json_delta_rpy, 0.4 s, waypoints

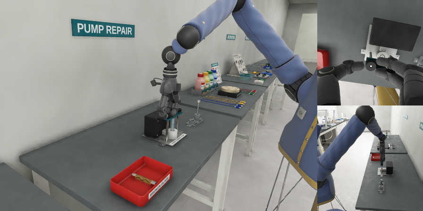R 741 5 951, 0 0 -100, -37 -93 0, 28, tips 0 -26 158, 15 24 160, -15 24 160. Camera 715 891 1289, 7 -95 -31, -99 -9 4

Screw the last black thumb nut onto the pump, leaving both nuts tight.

{"arm": {"position": {"x": -2.6, "y": 0.2, "z": 0.5}, "rotation": {"roll": 0.1, "pitch": -0.4, "yaw": 49.7}, "thumb": {"thumb_x": 0.0, "thumb_y": -0.7, "thumb_z": -0.5}, "index": {"index_x": 0.0, "index_y": -0.3, "index_z": -0.4}, "middle": {"middle_x": 0.0, "middle_y": 0.2, "middle_z": 0.2}}}
